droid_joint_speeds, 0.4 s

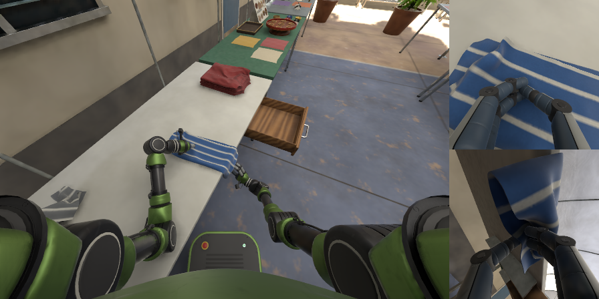R joints -1 11 38 113 -66 -131, 542 -38 693, 46 62 64, -29 -58 76, 3, tips 0 -11 144, 12 10 145, -12 10 146. L joints 10 5 113 49 -90 72, 604 201 803, 64 -7 -77, -10 -99 0, 0, tips 0 0 141, 12 -2 145, -12 0 145. Torso joints 478. Base. Head 0 55. Camera 105 0 1473, 57 0 -82, 0 -100 0

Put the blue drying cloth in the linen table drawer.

[-0.02, 0.02, -0.04, 0.02, 0.01, -0.03, 0.83, 0.000, -0.001, 0.001, 0.000, 0.002, 0.002, 0.000, 0.003, 0.000, 0.00, 0.00, 0.00, 0.00, 0.00, 0.00, 1.00, 0.000, -0.041, -0.033, 0.000, 0.035, -0.026, 0.000, 0.037, -0.025, 0.000, 0.000, 0.000, 0.000, 0.00, 0.00]
